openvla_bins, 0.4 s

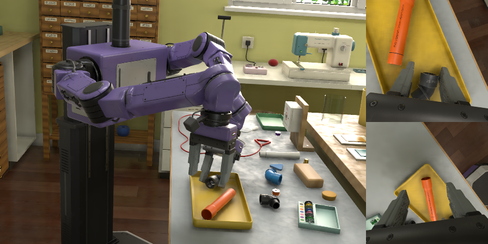R 60 120 1093, -10 96 25, -87 -21 44, 70. L 81 159 1280, -31 93 -18, -87 -20 45, 47. Base. Camera 573, 6 -95 -31

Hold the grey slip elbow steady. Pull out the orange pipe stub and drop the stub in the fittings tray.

128 128 128 128 128 128 190 128 83 121 128 128 128 176 128 128 128
